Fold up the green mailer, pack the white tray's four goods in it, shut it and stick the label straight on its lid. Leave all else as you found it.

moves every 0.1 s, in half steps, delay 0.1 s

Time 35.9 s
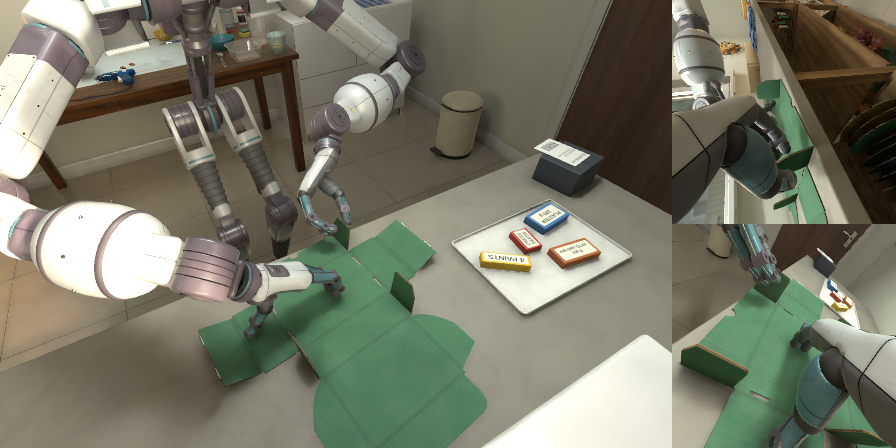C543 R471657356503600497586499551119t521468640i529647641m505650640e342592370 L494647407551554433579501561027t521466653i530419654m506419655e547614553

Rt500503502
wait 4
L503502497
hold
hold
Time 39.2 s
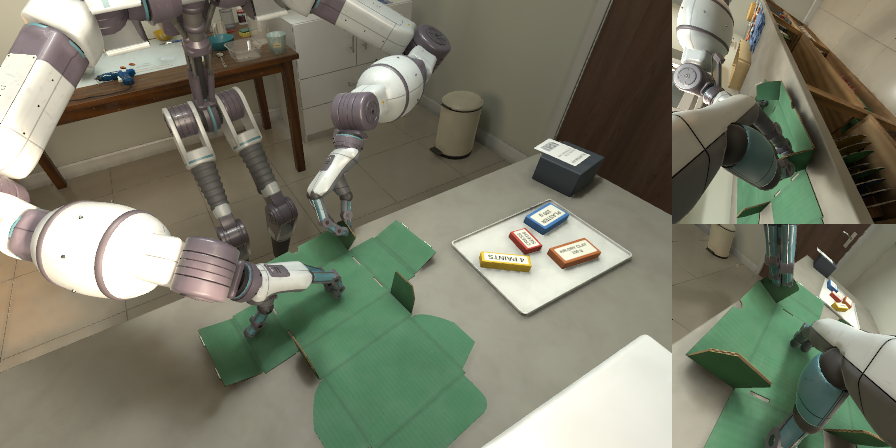C543 R471657356504600497586498551119t521468640i529647641m505650640e342592370 L497643401528588462579500561000t523452652i532435655m506435653e560597532

L521496472537500527500
L518498473535500526500
L518500473535500526500
L518502473535500526500
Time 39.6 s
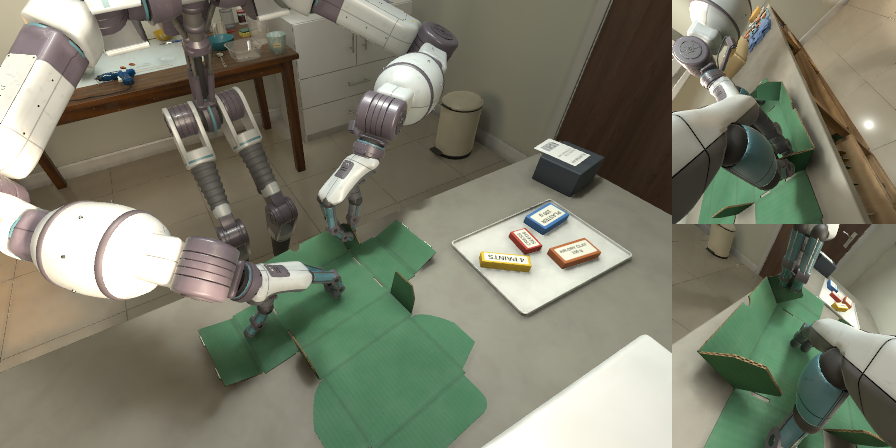C543 R471657356503600497586498551119t521468640i529647641m505650640e342592370 L500642397511598485579500561000t523452652i532435655m506435653e561592520

L518506473535500526500
L518508473535500526500
L516510475535500524500
L516514475535500524500
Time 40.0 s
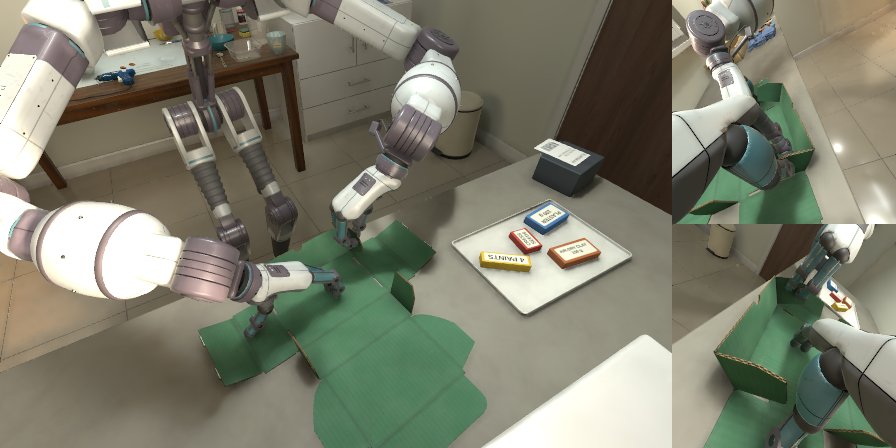C543 R471657356504600497586498551119t521468640i529647641m505650640e342592370 L503642393493599508579501561000t523452652i532435655m506435653e559593509

L516516475535500524500
L515520477535500526500
L515522479535500524500
L515526481535500524500
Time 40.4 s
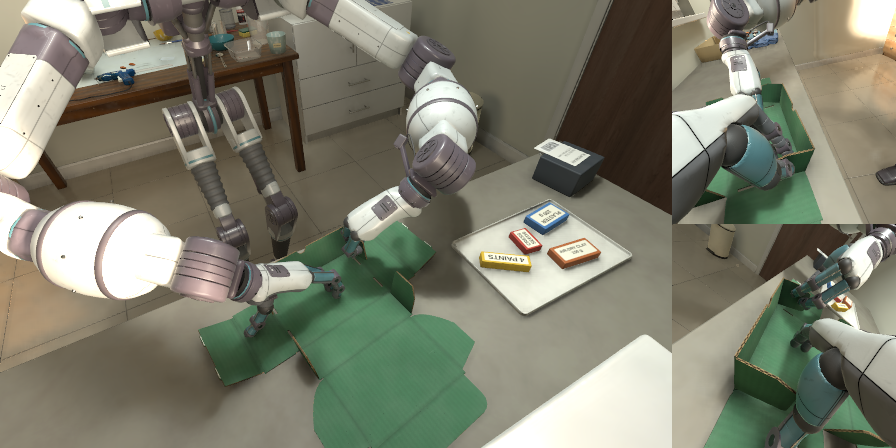C543 R471657356504600497586498551119t521468640i529647641m505650640e342592370 L505644389475592531579501561000t523452652i532435655m506435653e553594495

L509522486527500518500
L503514495514500509500i496524488
hold
hold
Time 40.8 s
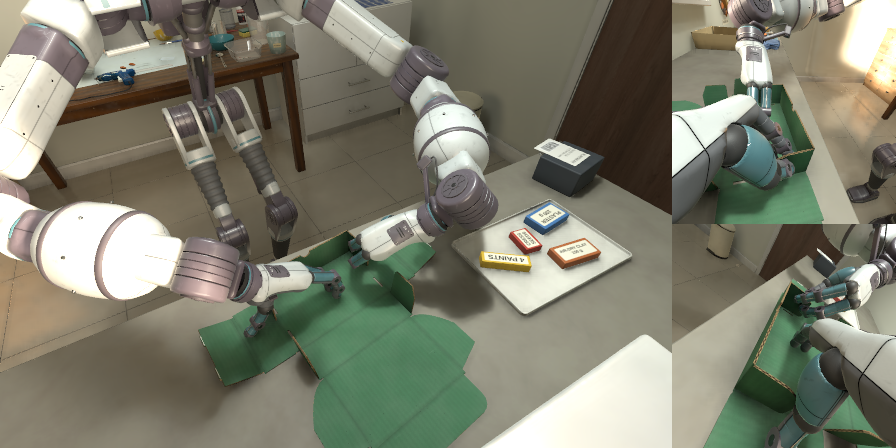C543 R471657356504600497586498551119t521467640i529647641m505650640e342592370 L507646387464581545579501561000t523452652i532435655m506435653e547596485

hold
Lt502476490i498518492m500507497
Lt501492498i499506498m500502499
L500504502t500501500i499500500m500499500
L500500502i499499500
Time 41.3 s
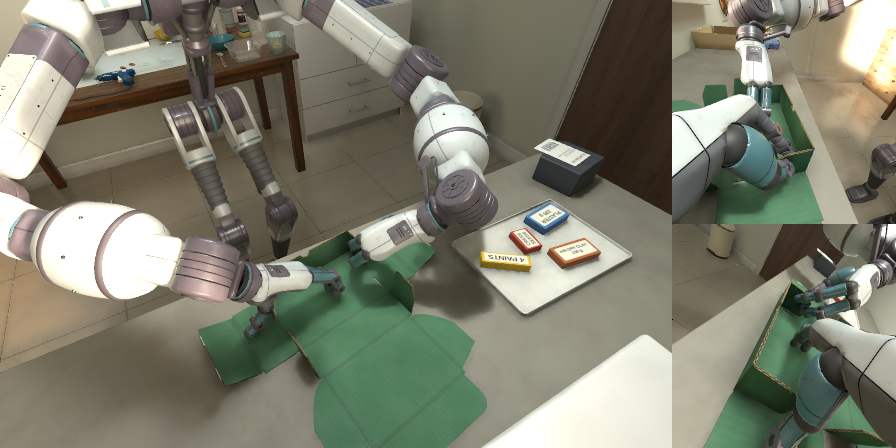C543 R471657356504600497586498551119t521467640i529647641m505650640e342592370 L507646387464581546579501561000t523452653i533434655m506434653e547596485

L500480500m500499500e510486500
L500456498t500500499i500499500m500499500
L503438497t500502500i500497500m500497500
L503440495t499507500i500489500m500493500
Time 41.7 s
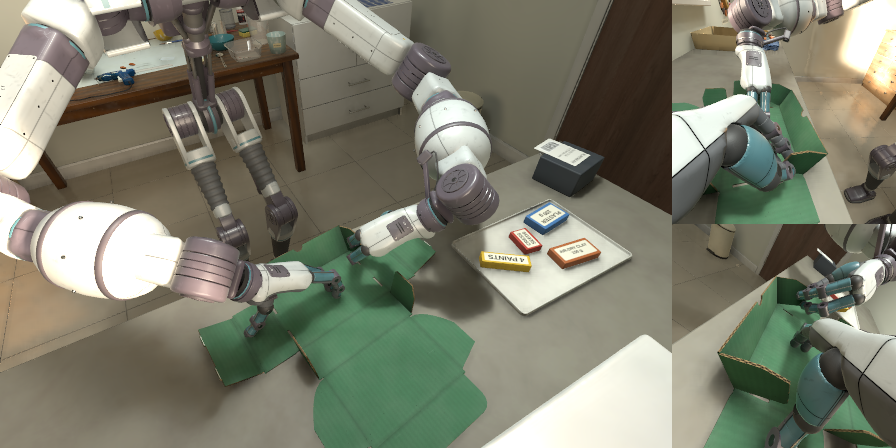C543 R471657356504600497586498551119t521467640i529647641m505650640e342592370 L507642387464581546579501561002t523454653i532432655m506433654e549594485

L517450477498500498500t499510501i499488500m500489501
L532464458495500495500t499512501i499488500m500488501
L544486440492500492500i499493500m500491501e488468454
L550504431488500491500t500504500e481470447
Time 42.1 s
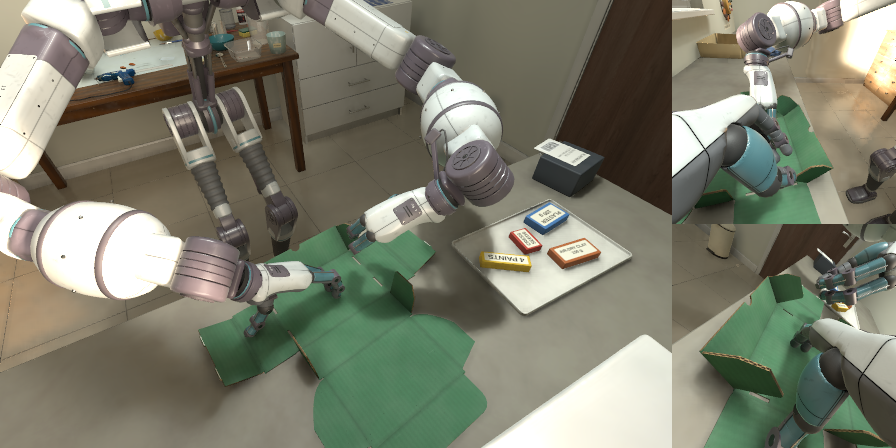C543 R471657356504600497586498551119t521468640i529647641m505650640e342592370 L510631383465583544579501561022t522463653i531421655m506422654e550589482

L554512426488500489500e474472441
L554514426486500489500m500499500e471472438
L554514426486500489500
L553510430488500489500
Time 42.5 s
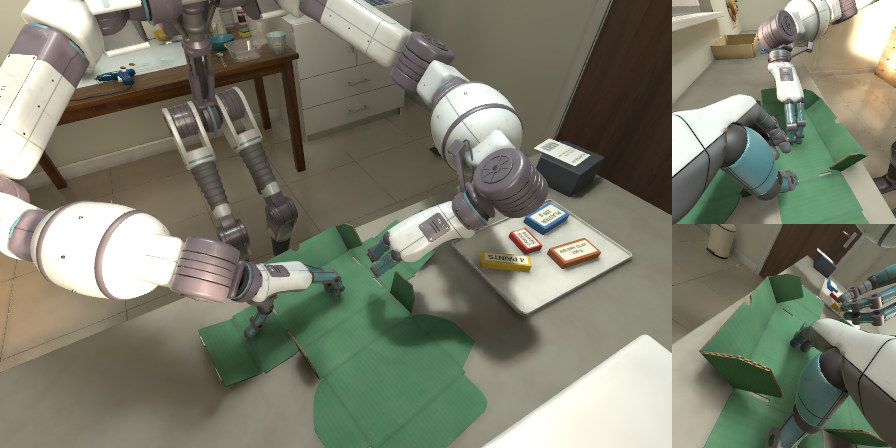C543 R471657356504600497586498551119t521467640i529647641m505650640e341592370 L521633369470588537579501561030t522467653i530417655m506417655e545583470

L532508456492500492500
L513504480
hold
hold
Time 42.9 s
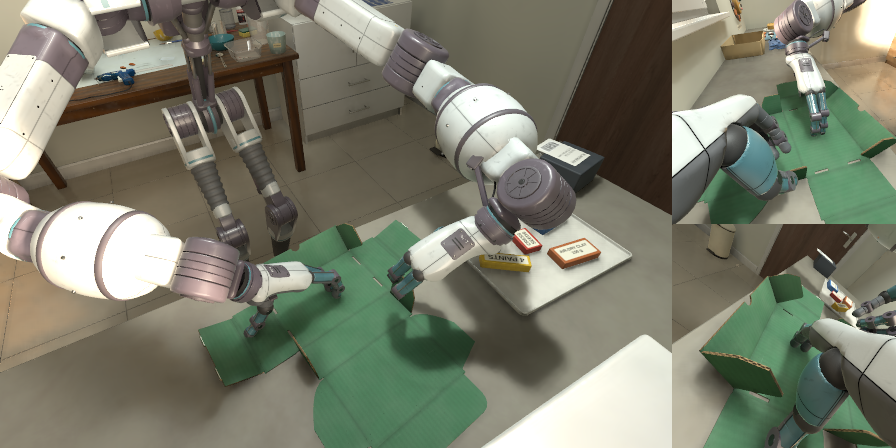C543 R471657356503600497586498551119t521467640i529647641m506650640e342592370 L528634359474591532579501561030t522467653i530417655m506417655e540579461

L500522498
L498540498
L496548499
L498540498
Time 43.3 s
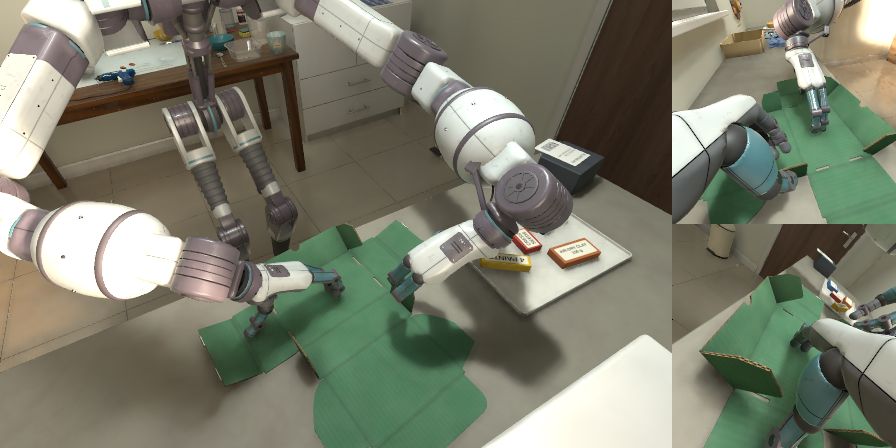C543 R471657356504600497586498551119t521467640i529647641m505650640e342592370 L528637359475591532579501561030t522467653i530417655m506417655e539580461

L500538498
L502534498
L500522498
hold
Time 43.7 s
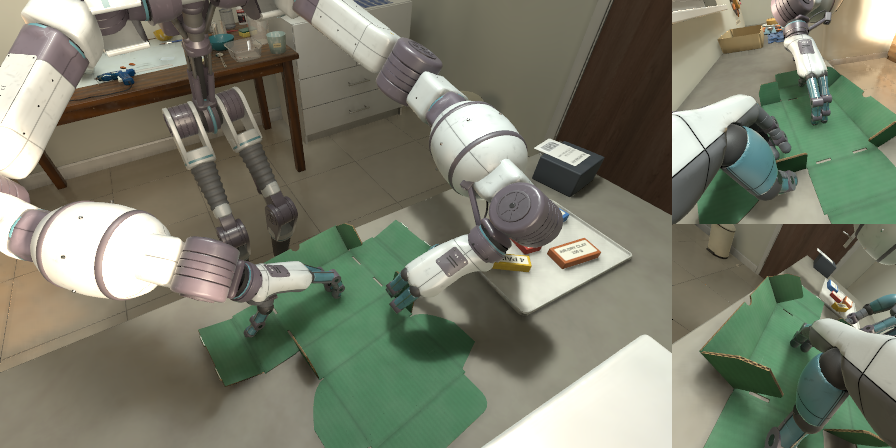C543 R471657356504600497586498551119t521467640i529647641m505650640e342592370 L528645359475591532579500561030t522467653i530417655m506417655e536583460

L500502498
hold
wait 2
Lt500496500i500505500m500504500
Lt500495500i500506500m500505500
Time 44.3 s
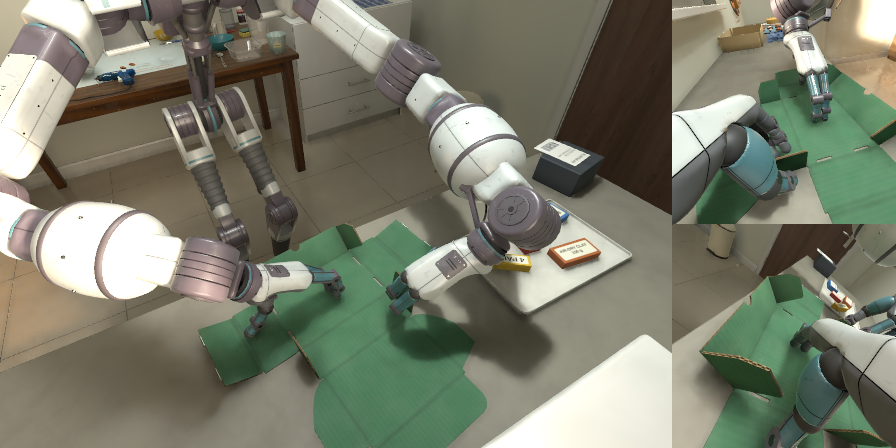C543 R471657356504600497586498551119t521467640i529647641m505650640e342592370 L528646359475592532579500561030t522467653i530417655m506417655e536583459

Li500506500m500505500
Lt499496500i500507500m500505500
Lt499496500i500507500m500505500
Lt500496500i500507500m500505500
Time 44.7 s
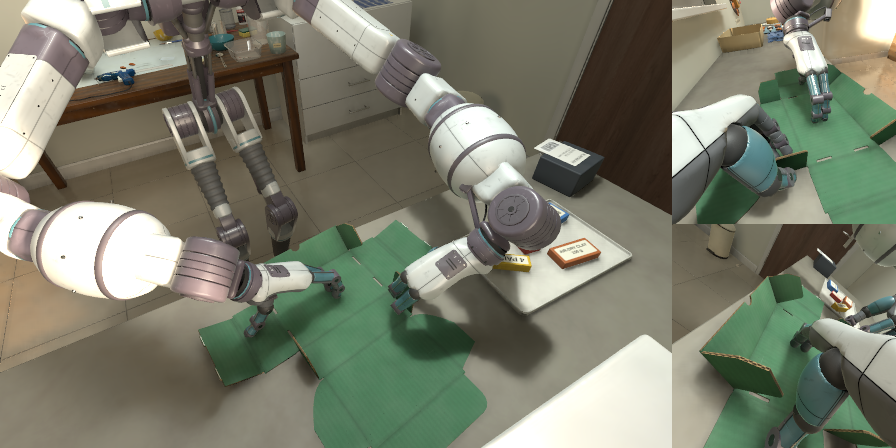C543 R471657356504600497586498551119t521467640i529647641m505650640e342592370 L528646359475592532579500561017t522462653i530425655m506423655e536583459

Lt500495500i500507499m500506500
Lt500495500i500507499m500506500
Lt500495500m500506500
Lt500495500m500506500
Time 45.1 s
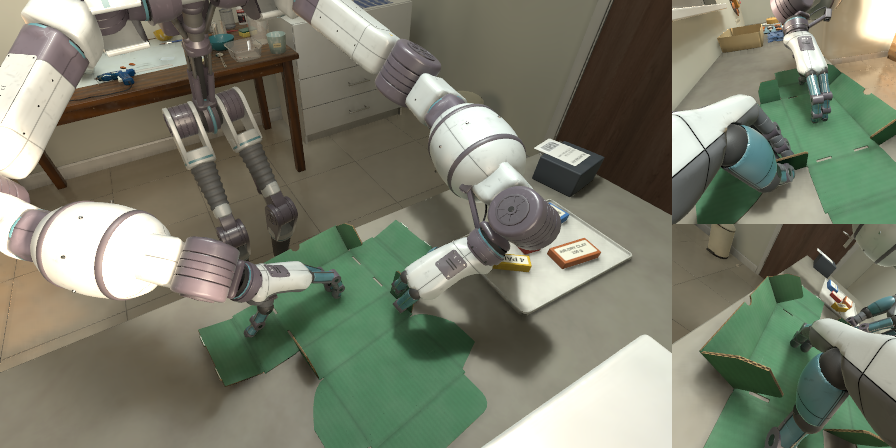C543 R471657356504600497586498551119t521467640i529647641m505650640e342592370 L528646359475592532579500561004t521456653i530434655m506430655e536583459

Lt500495498i499503499m500502499
Lt502482493i499511495m500505496
Lt504470487i499519491m501509494
Lt504468486i499521490m501511494
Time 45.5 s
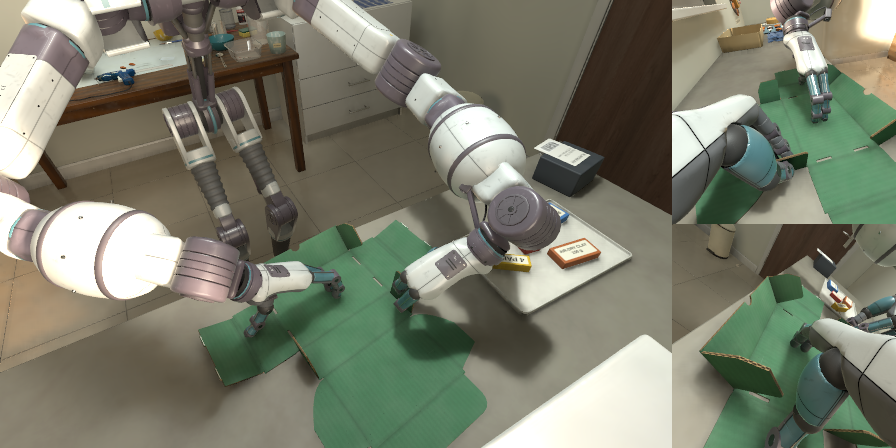C543 R471657356504600497586498551119t521467640i529647641m505650640e342592370 L528646359475592532579500561000t521453653i530436654m506432654e536583459

hold
Lt503468486
Lt505469486i498521490
L502502498
hold
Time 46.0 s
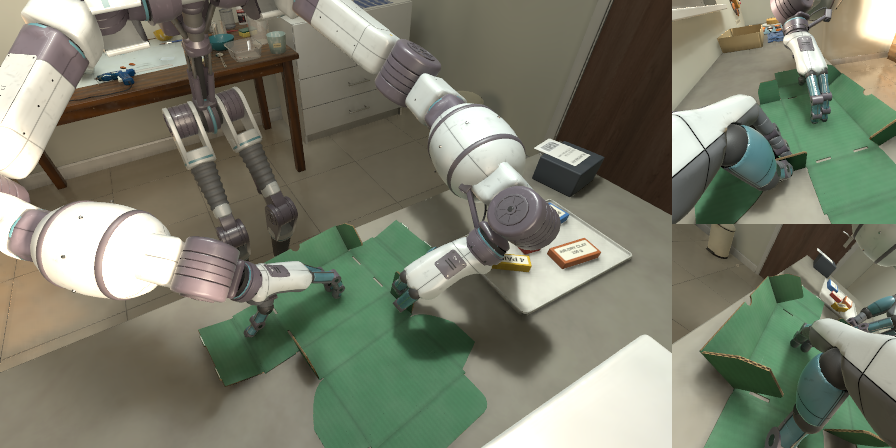C543 R471657356504600497586498551119t521468640i529647641m505650640e342592370 L528646359475591532579501561000t520452652i530436654m506433654e536584459

L500500502493502494500
L492494508483500486500e548508560
L488488516472500479500e566512589
L485488519466500476500e565514595
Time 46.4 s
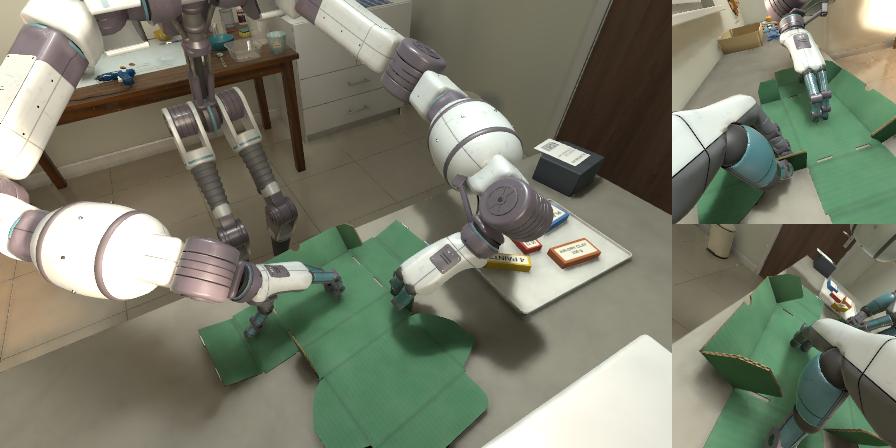C543 R471657356503600497586498551119t521467640i529647641m505650640e342592370 L527645359481595525579500561000t521452652i531436654m506433654e540584464

L483490519466500476500e555514590
L479490520466500476500
L479492520465502476500
R498512500500502502500 L481494522465502476500
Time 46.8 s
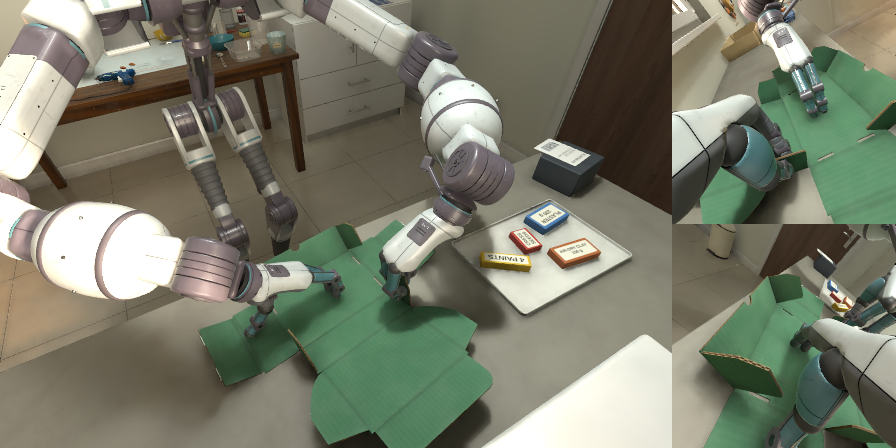C543 R471657356504600497586498552119t521467640i530647641m506650640e342592370 L524643362498600502579500561000t521452652i531436654m506434654e551587482

L483496523465500476500
L482498525466500476500
L482500525466502476500
L482502525465502474500
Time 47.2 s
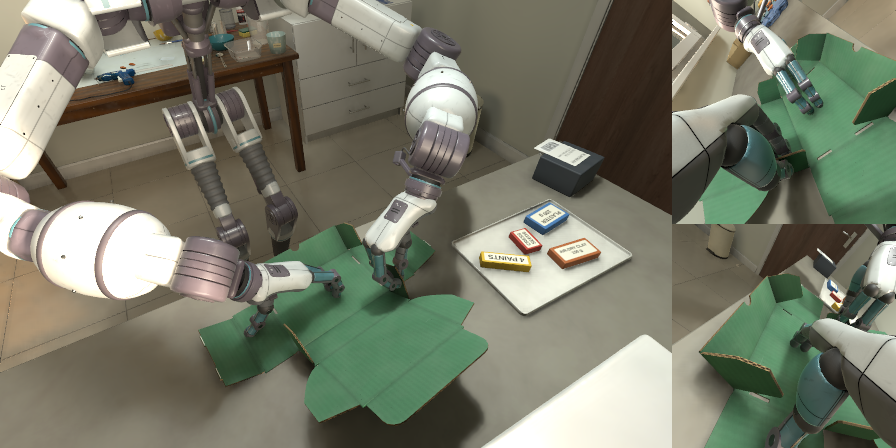C543 R471657356503600497586498551119t521468640i530647641m506650640e341592370 L522642366516597479579500562000t521452652i531436654m506434654e557589498

L482506525465500474500
L483510523465500474500
L483512523467502474500
L483516523467502474500
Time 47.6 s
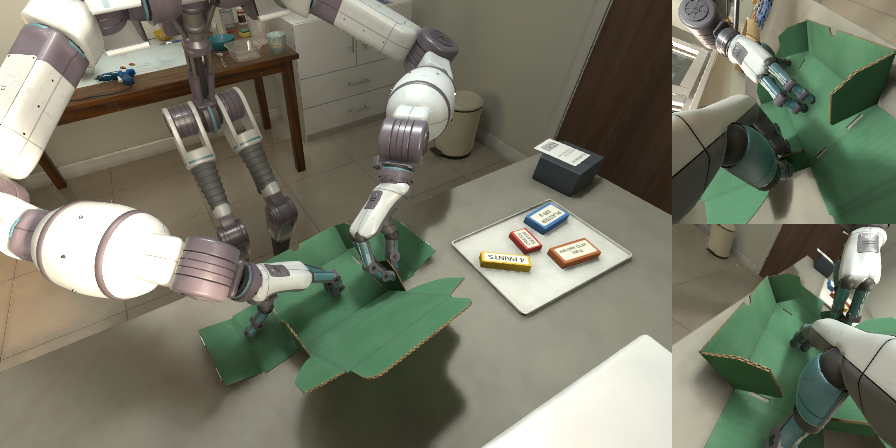C543 R471657356503600497586498551119t521468640i530647641m506650640e342592370 L519643370533585458579500562000t521452652i531436654m506434654e559593511

L485520521465500474500
L485522521465500474500t507469486i498522489m500509496
L488522518472500477500
L494516509485502486500
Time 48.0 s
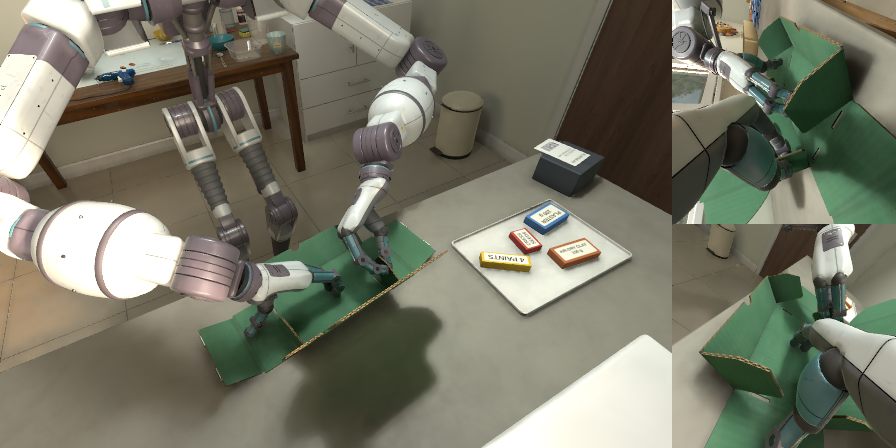C543 R471657356503600497586498551119t521468640i530647641m506650640e342592370 L516645374546566440579501561000t520452652i530436654m506434654e556603523

hold
hold
hold
L502510498500498500500
L500512500t507472488i499519491m501507496
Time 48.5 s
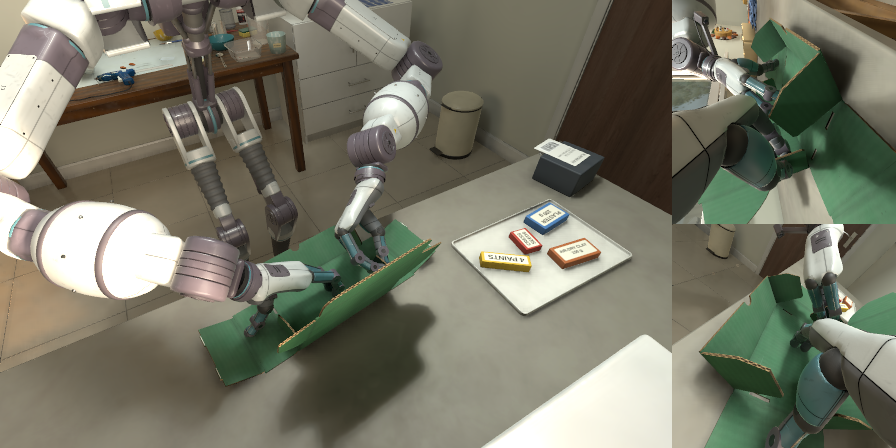C543 R471657356503600497586498551119t521468640i530647641m506650640e342592370 L516645374548562437580501561000t520452652i530436654m505434654e554607526

L498514502502498500500t507475490i499518492m501506497
L497516503504500501500t506476491i498516493m501505498
L496518507505500503500t505478491
L498516508507500504500t507479492i501516493m501505498
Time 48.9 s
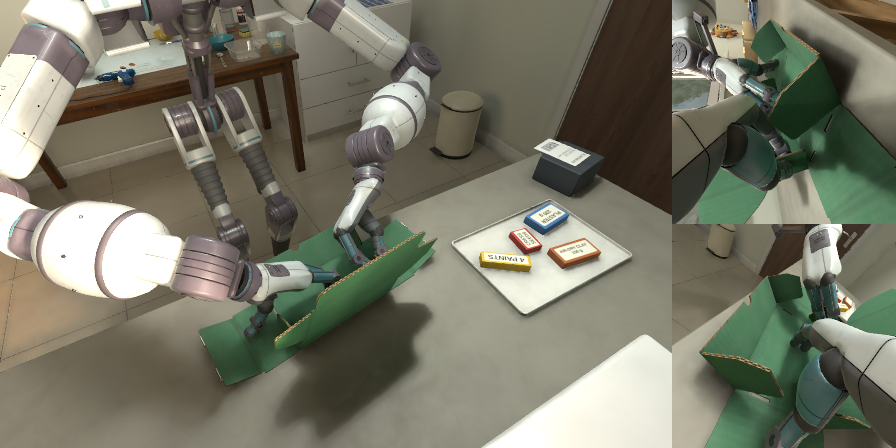C543 R471657356503600497586498551119t521468640i530647641m506650640e342592370 L515646375548562438579501561000t520452652i528435654m506434654e553608526

L498516508507500504500t507480492
L496516507507500504500t507480493m500504498
L496518507507500504500t506481493i499515493
R498508498 L496518507507500506500
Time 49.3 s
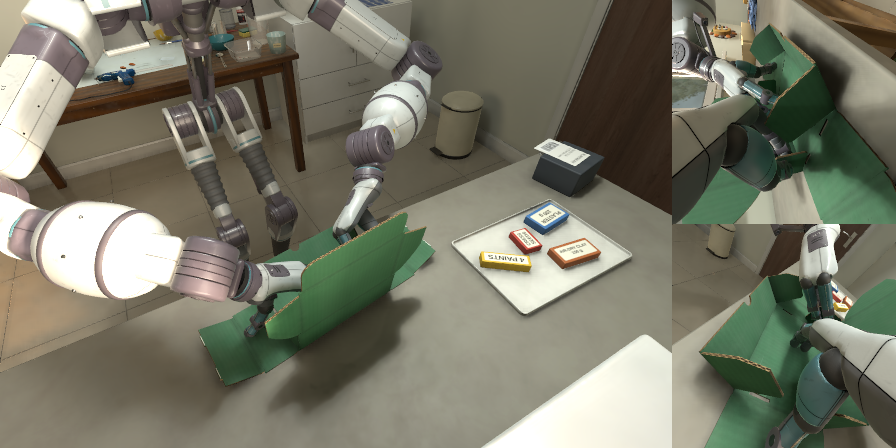C543 R471657356503600497586498551119t521468640i530647641m506650640e341592370 L514647376546565440579501561000t521452652i530435654m506434654e554607527

R500488500 L496516507507500506500
R500462500 L497516505
R496436501504502501500
R490426500508506500500t500494497i500505497m500502499 L497512503504500501500
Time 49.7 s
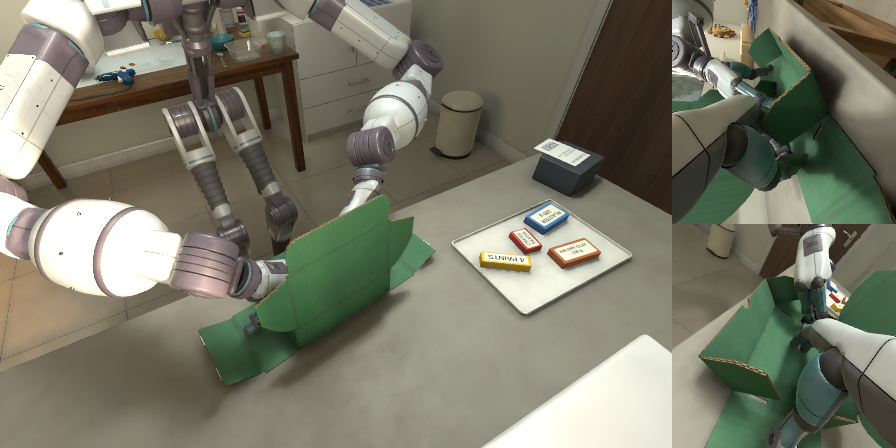C543 R471653356503600497586499551119t522469641i529645642m506648641e341591370 L513649378544568442579501561000t521452652i530435654m505433654e554606527

R480418499515514497500e466466494
R470414497521522497500
R462428494525526497500m500501500
R463452490527528498500t500499500
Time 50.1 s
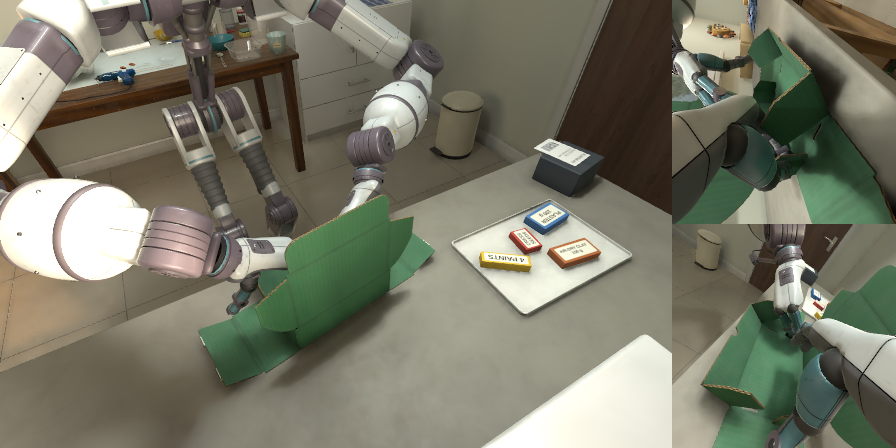C543 R467637356504600506590494543119t521464638i530649640m506650640e335584369 L513649378544569442579501561000t520452652i530435654m505433654e554606527

R466474488527528498500
R469488485528528496500t500500501
R467498484528526496500t500501501 Lt507482494
R467502482528526496500
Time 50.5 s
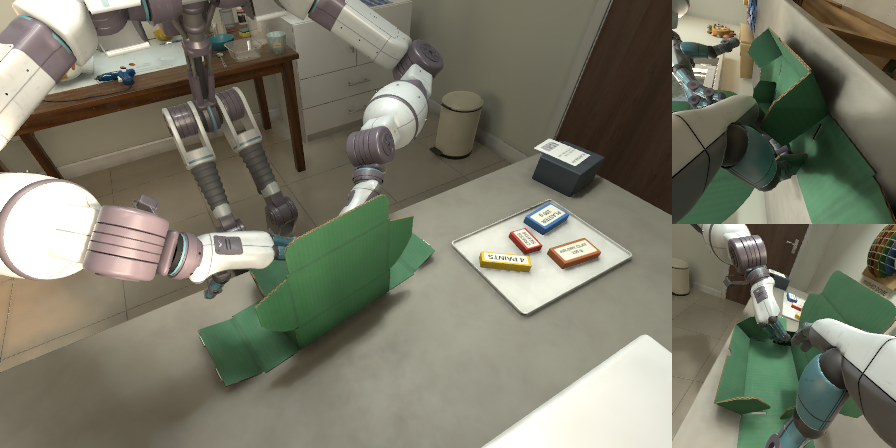C543 R460629355509597523596486522119t521463639i530650639m505651640e325582371 L513649378544569442579501561000t520452652i530435654m505433654e554606527

R467500482527528498500
R469502485527528498500
R466502486528528496500
R467502484528526496500e457490519
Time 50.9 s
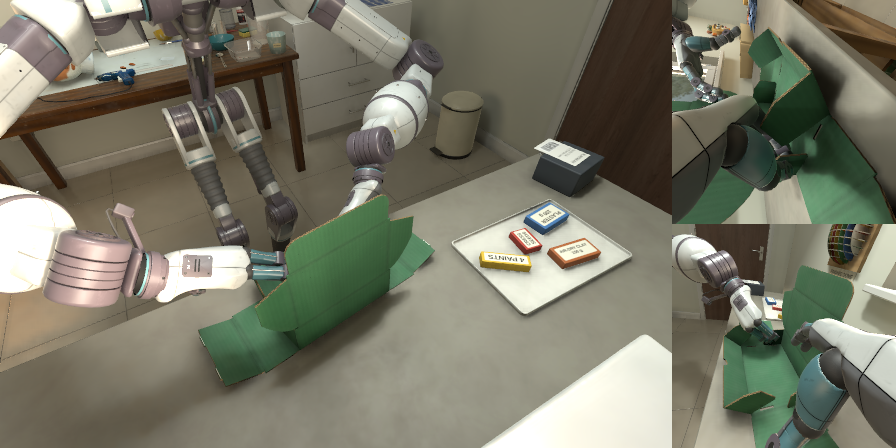C543 R454629352517591539598482500119t522464639i530650639m505651640e317582375 L513649378544569442579501561000t521453653i530436654m505433654e554606527

R465502484527526498500 Le502496498
R467504484527528498500
R466506486526528496500
R468508487526528496500
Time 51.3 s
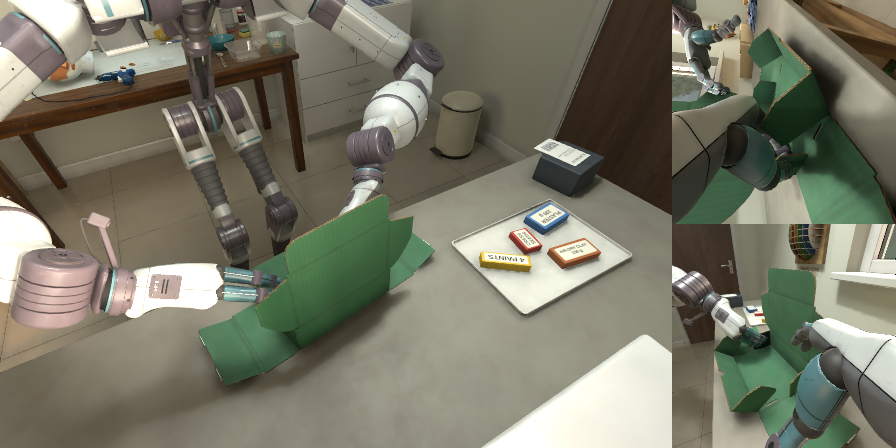C543 R447628350528581552596482477119t522464639i530650639m505651640e308580379 L513649378544569442579500561000t521453653i530436654m505434654e555605526

R471514483526528496500
R474524478527526498500
R479540475527526498500
R486550472527528498500 Lt507481493m501503499
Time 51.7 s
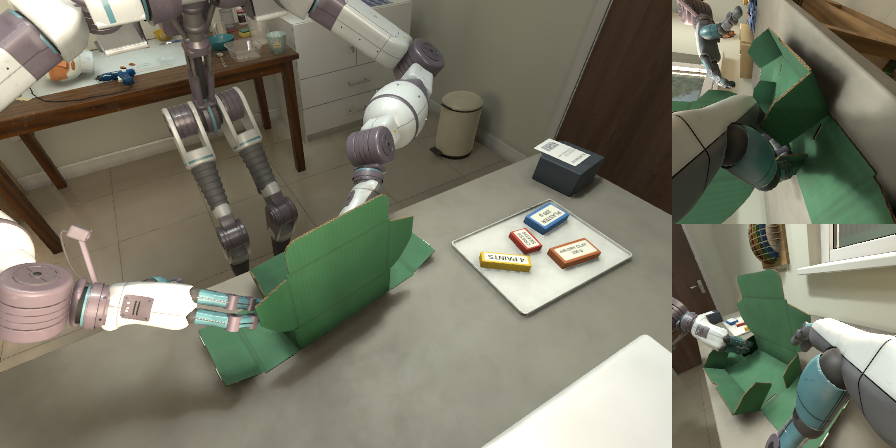C543 R442630346540570559589486456119t522464639i530650639m505651640e301579383 L513649378544569442579501561000t521453653i530436654m505434654e555605526

R488562471525528497500
R492562472523526497500
R496542483515516497500
R498516491
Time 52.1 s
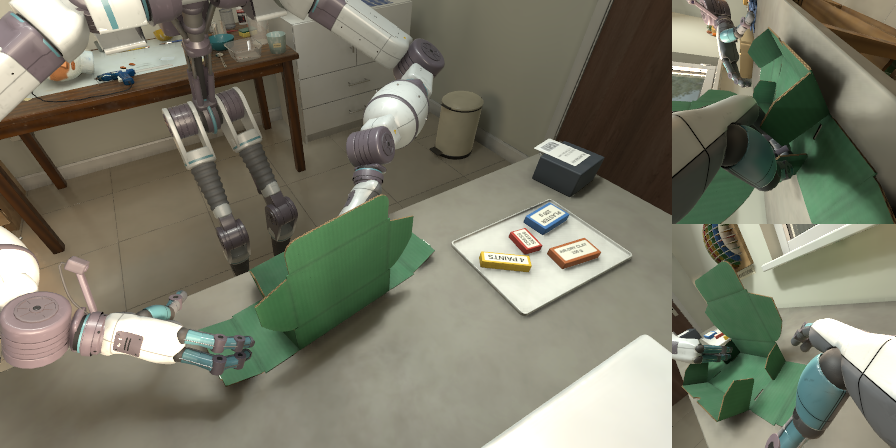C543 R440641341553557562578494438119t522464639i530650639m505651640e301585386 L513649378544569442579500561000t521453652i530436654m506433654e555605526

R500502498
Re498492498
hold
hold
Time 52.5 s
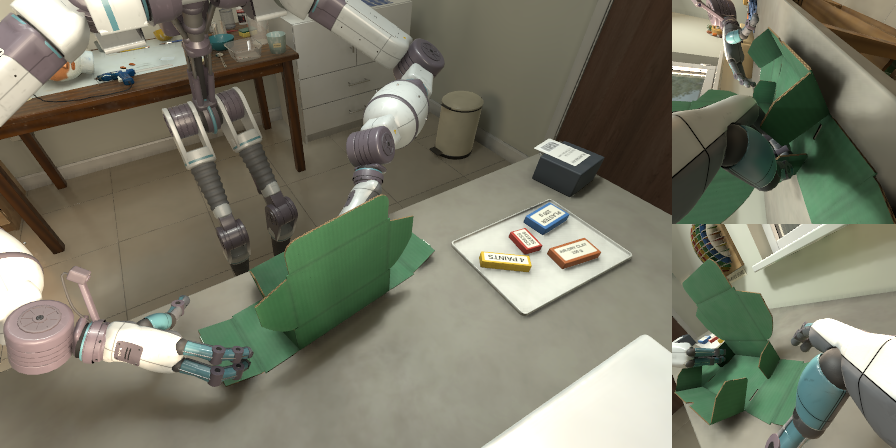C543 R439643340555555562577495436119t522464639i529650639m505651640e301586387 L513649378544569442579501561000t521453652i530436654m506433654e555605526

R533514507500500500500t500499498i500503498m500503498
R567526513498500498500t500495494i500507495m500506495
R584534519497500497500t500492492i500509492m500509492
R576530519i500507493m500507493
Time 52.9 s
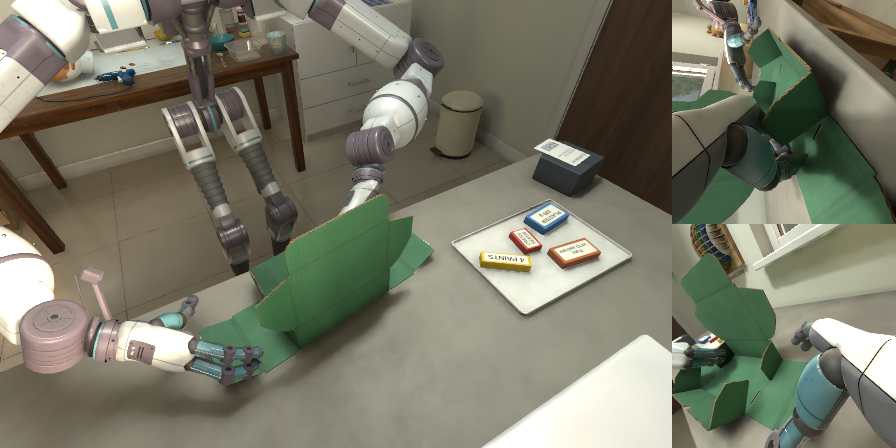C543 R446645341556555562577495436119t522462637i530653637m505653638e305589386 L513649378544569442579500561000t521453652i530436654m506433654e555605526

R560526524t500496496e533522491
R547522529498502500500e522514493
R540518530498504498500e515510497
R534518530498506498500e510510502
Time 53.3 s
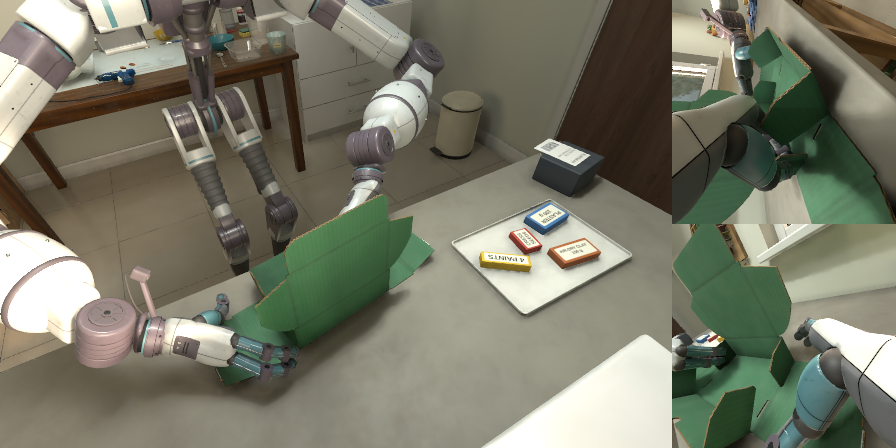C543 R459651346556556561576493436119t521456631i530659631m505660631e313595384 L513649378544569442579500561000t521453652i530436654m506433654e555605526

R524516528498508498500e499508506
R515512526497510497500e490506510
R510508519497514497500e486500509
R511504515497518497500e486496507
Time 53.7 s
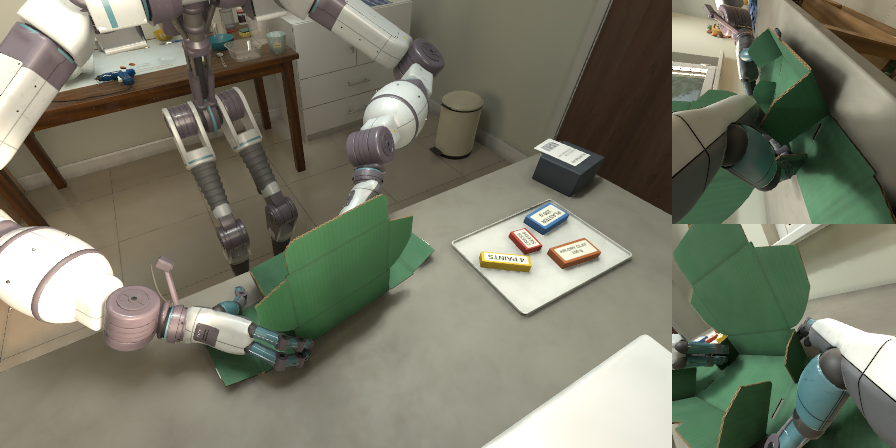C543 R464654352560556557573491432119t521456630i530660630m505660631e313597385 L513649378544569442579501561000t521453652i530436654m506433654e555605526

R511506515498518498500e489492502
R511504513500516498500
R508502508500510498500
hold
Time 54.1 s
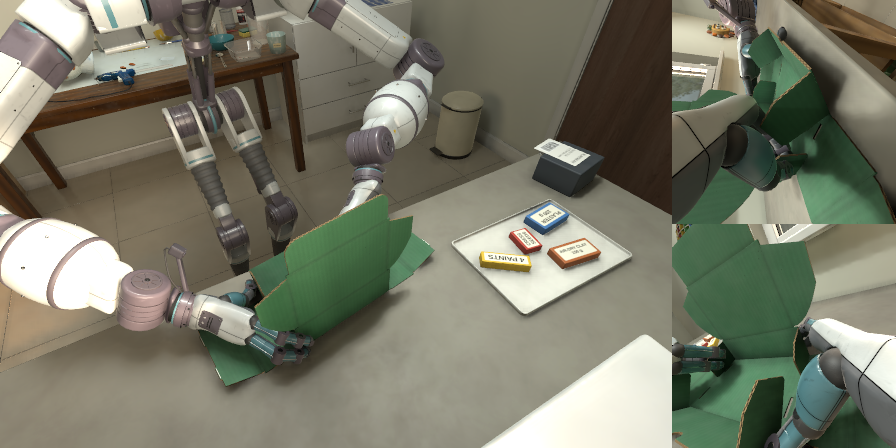C543 R467654354568555549564489424119t521456630i530660630m505660631e311595385 L513649378544569442579501561000t521453652i530436654m506433654e555605526

Lt508481493
hold
Rt500502501m500498502
R502500498500502500500t500506504m500495505
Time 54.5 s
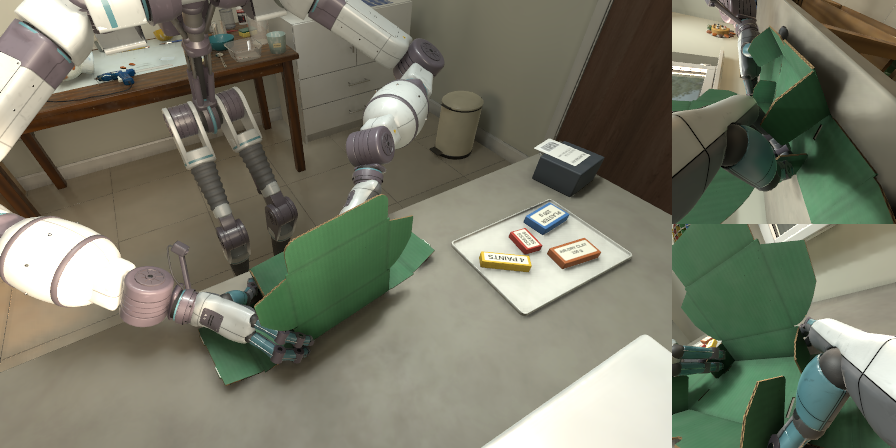C543 R467655355569555548563489423119t521455630i529660630m505660631e311595385 L513649378544569442579500561000t521453652i530436654m506433654e555605526

R504500499500504500500t500509509m500492508
R504498499500506500500t501512511m500490509
R506498499500506500500t502512510m500489510
R508498500500506500500t502512508m500488509
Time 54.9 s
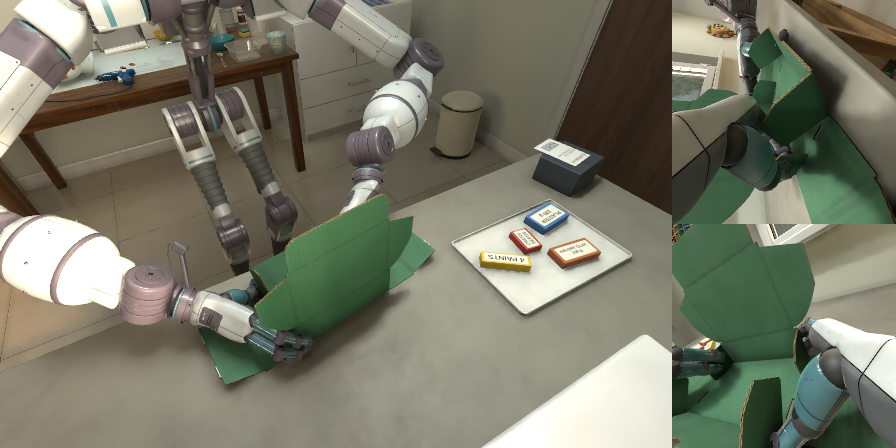C543 R467654355570555547561489422119t519460636i529660630m505651640e310594385 L513649378544569443579500561000t521453652i530436654m506433654e555605526

R508496500502508500500t502513509m500497502
R506496499t503513508m500502497
R505496497502504500500t503511507
R505496495504504501500t504505505i500497502m500494503
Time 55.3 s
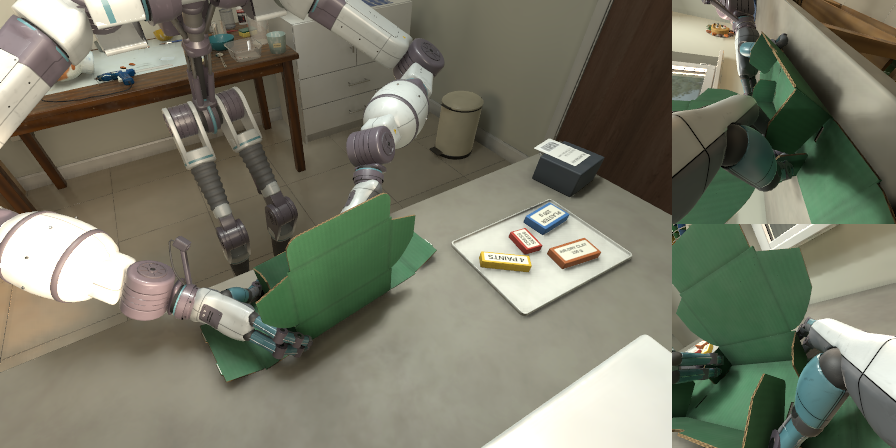C543 R467653355571554545559490420119t518466640i529660630m505648643e310590382 L514649378544569443579500561000t522453653i530436654m506434654e555605526

R506496493503504503500t504500498m500493504
R506496491 Li499515494m499501500
R506498491502502502500t504502499m500498501
R504498491t503506503
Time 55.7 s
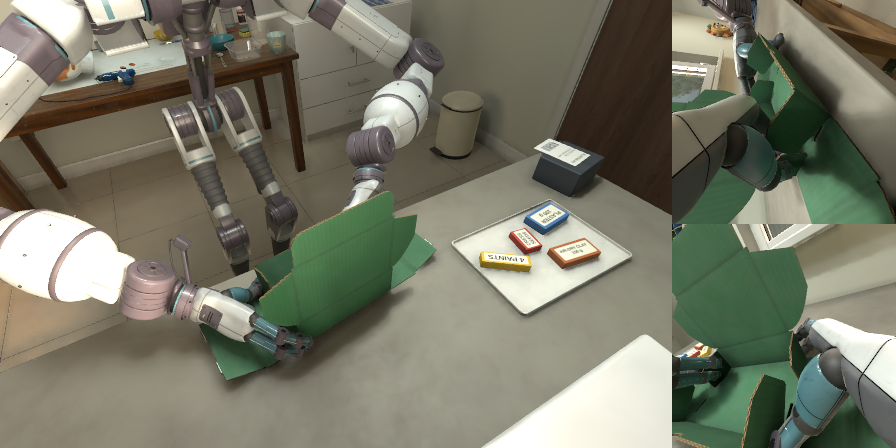C543 R468652354570554545559491420119t518463637i529657632m505644646e311587380 L514649378544569443579500562000t522453653i531436654m506434654e555605527

R502498490
R502498492504502501500
R503500495
R503504495m500499500
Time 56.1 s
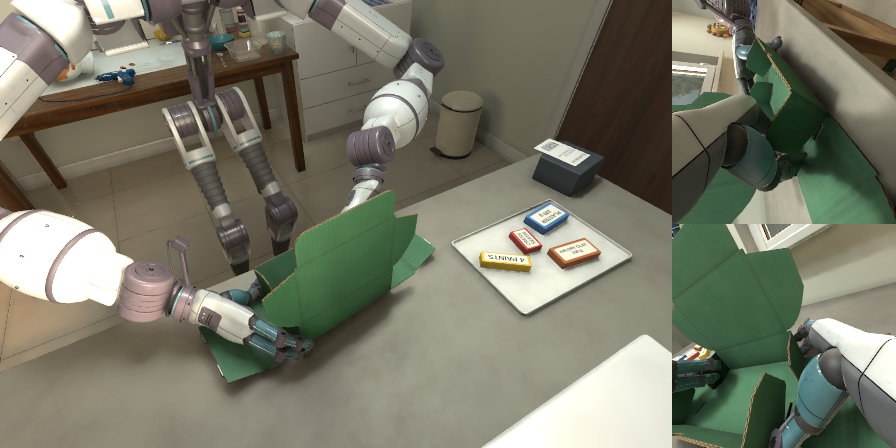C543 R468651352570554546559492419119t518465638i529657632m506645646e312587380 L514649378544569443579500562000t522454653i531436654m505434654e555605526

R503506497
R502508498
R502506498
R502506498 L498512502
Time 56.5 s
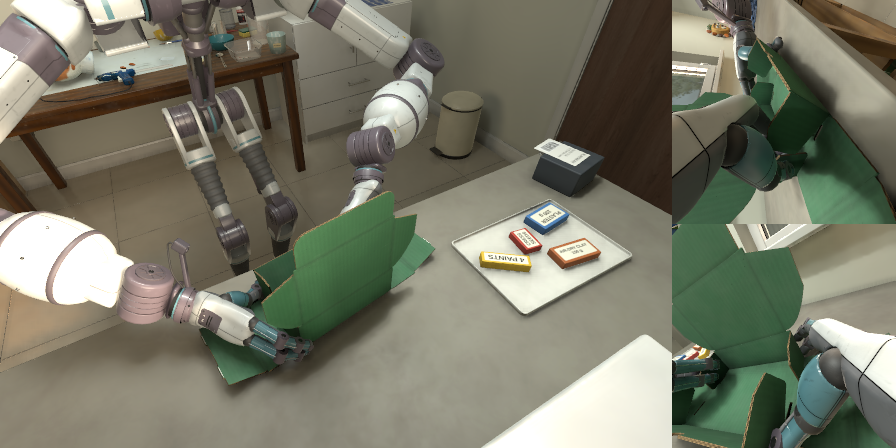C543 R468652352570554546559493420119t518465638i529657632m506645645e312588380 L513649378544569443579500562000t522453653i531436654m505434654e555605526

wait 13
Lt506480493i498516493
hold
hold
hold
hold
hold
hold
hold
hold
R507502495503500497500t502502501m500499500
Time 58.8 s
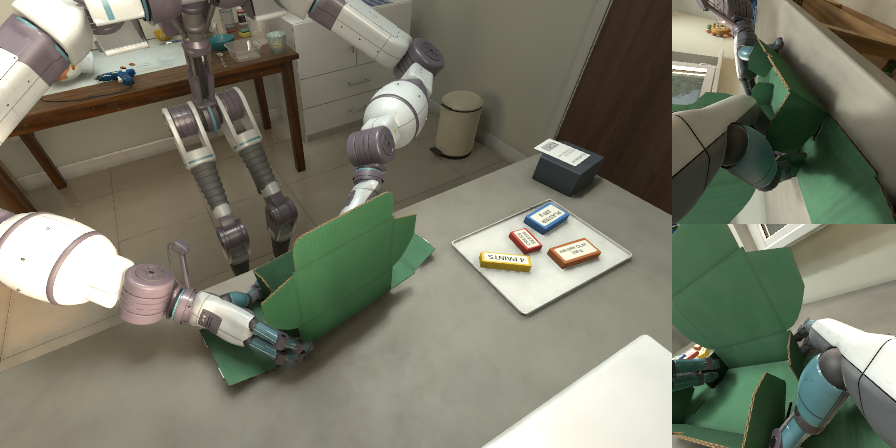C543 R468652352570554546559493420119t518466638i529657632m506645645e312588381 L513649378544569443579500561000t521453653i529436654m505434654e555605526

R508502492506496491500t499500500m500500501
R506506491510496490500t500500499m500501500
R505502489508498490500t500500499m500501499
R502500492506498493500t502500499m500501498
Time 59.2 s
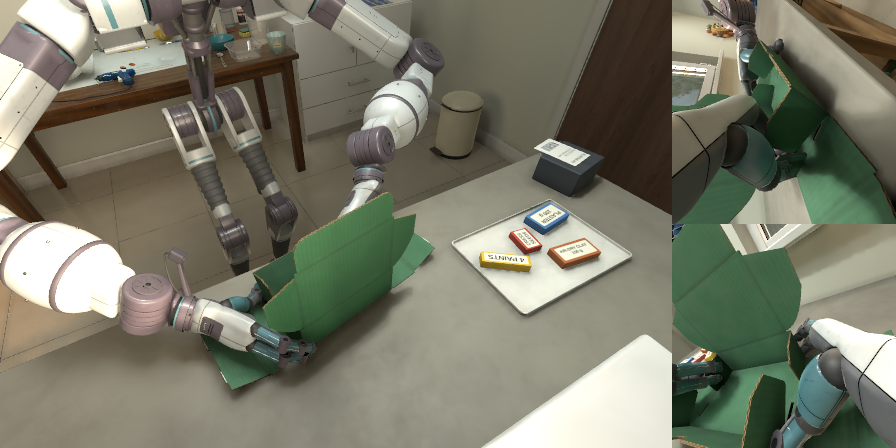C543 R469652351571548551561493421119t516464636i529657632m506646645e313597386 L513649378544569443579500561000t521453653i529436654m505434654e555605526

R501502496t502500499m500502498
hold
hold
Rt502501501i500499501
